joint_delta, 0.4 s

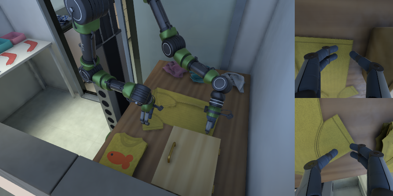R joints 9 -27 125 34 -104 84, 283 -208 47, 0 -11 -99, 7 -99 11, 29, tips 0 -24 145, 12 23 146, -12 23 146. L joints -27 32 56 43 -69 108, 587 -127 48, -1 -9 -100, 0 -100 9, 29, tips 0 23 145, 12 -22 146, -12 -23 146. Torso joints 674. Base. Camera 632 -733 813, -39 61 -69, 87 48 -7

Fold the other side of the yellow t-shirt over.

R531500477514511473494t500503500i500497500m500497500 L482529437467528502496t500497500i500503500m500503500 B500500500
